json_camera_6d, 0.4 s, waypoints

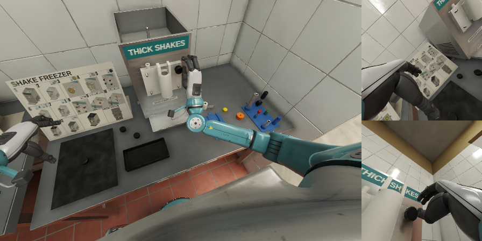R 11 -207 509, -34 -78 53, 33 -62 -71, 17, tips 9 40 119, 24 71 125, 6 72 125. L -393 62 413, -6 29 95, 18 94 -28, 96, tips 15 12 123, 21 -106 124, 4 -106 125. Base. Camera 1344, 0 -57 -82
{"right": {"position": [0.011, -0.207, 0.509], "rotation": [-0.880, 0.069, -0.470, 0.330, -0.623, -0.710], "gripper": 0.017, "thumb": [0.009, 0.040, 0.119], "index": [0.024, 0.071, 0.125], "middle": [0.006, 0.072, 0.125]}, "left": {"position": [-0.393, 0.062, 0.413], "rotation": [0.982, -0.154, 0.106, 0.178, 0.944, -0.277], "gripper": 0.096, "thumb": [0.015, 0.012, 0.123], "index": [0.021, -0.106, 0.124], "middle": [0.004, -0.106, 0.125]}, "base": [0.000, 0.000, 0.000]}

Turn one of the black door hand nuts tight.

{"right": {"position": [-0.007, -0.202, 0.507], "rotation": [-0.882, 0.074, -0.466, 0.319, -0.634, -0.705], "gripper": 0.045, "thumb": [0.008, 0.010, 0.124], "index": [0.024, 0.071, 0.125], "middle": [0.006, 0.072, 0.125]}, "left": {"position": [-0.394, 0.062, 0.414], "rotation": [0.982, -0.155, 0.106, 0.179, 0.944, -0.278], "gripper": 0.096, "thumb": [0.015, 0.012, 0.123], "index": [0.021, -0.106, 0.124], "middle": [0.004, -0.106, 0.125]}, "base": [0.000, 0.000, 0.000]}
